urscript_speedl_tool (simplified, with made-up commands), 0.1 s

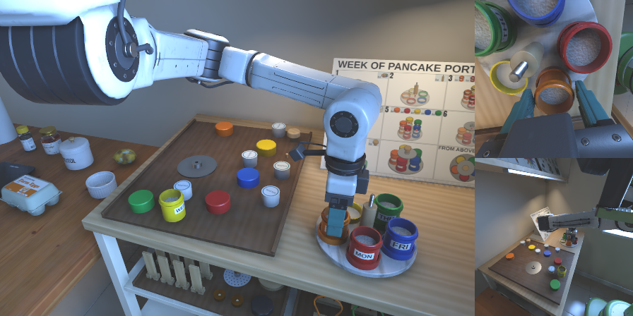R 176 468 500, 0 100 0, -31 0 -95, 64. Base. Camera 531, -3 54 84, 100 5 0

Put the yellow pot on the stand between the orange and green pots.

speedl(in_tool([-0.003, 0.003, -0.031, 0.00, 0.00, 0.00]), a=5)
rq_move(62)
set_base([0.000, 0.000, 0.00])
